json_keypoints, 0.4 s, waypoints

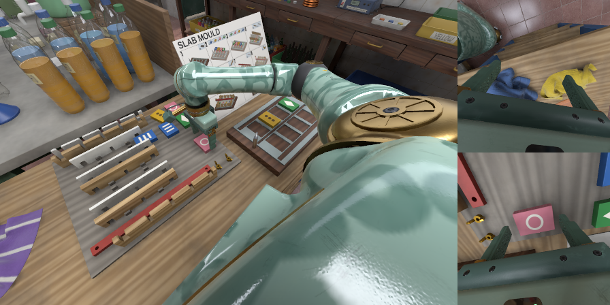R 456 -281 870, -1 0 -100, 100 -9 -1, 85. L 204 578 1012, 1 0 -100, 58 82 1, 110. Base. Head -48 54. Camera 136 -54 1312, 39 -44 -81, -74 -67 0
{"right": {"points": [457.2, -281.2, 989.9, 404.2, -276.5, 870.2, 508.7, -286.4, 869.6]}, "left": {"points": [203.2, 578.6, 1132.2, 241.9, 631.6, 1012.6, 167.1, 525.3, 1011.9]}, "base": [0.0, 0.0, 0.000], "head": [-0.836, 0.943]}

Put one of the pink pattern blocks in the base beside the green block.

{"right": {"points": [458.7, -283.0, 968.4, 405.2, -278.4, 848.9, 509.6, -289.2, 847.9]}, "left": {"points": [202.9, 578.2, 1131.9, 241.6, 631.3, 1012.2, 166.8, 525.0, 1011.5]}}
